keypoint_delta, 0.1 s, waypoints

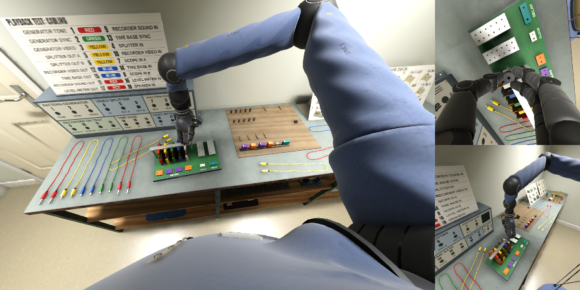R -146 573 487, 0 100 0, -32 0 -95, 13, tips 0 -19 176, 15 17 178, -15 16 178. Base. Head -7 52. Camera 712, 0 79 62, 100 0 0

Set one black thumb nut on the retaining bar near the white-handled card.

R502502499506499481495499519t500514494i500491496m500488496 B500500500 E500499
